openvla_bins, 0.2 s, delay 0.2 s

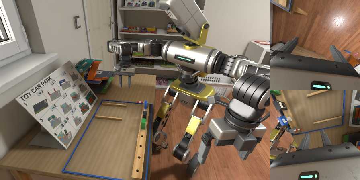R -58 -26 929, -3 89 46, -99 -9 11, 38. L 238 180 432, -2 86 52, 99 -4 11, 110. Base. Camera 613, 2 -86 -51

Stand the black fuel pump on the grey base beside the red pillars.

155 153 104 120 127 129 88 128 128 128 128 128 128 255 128 128 128
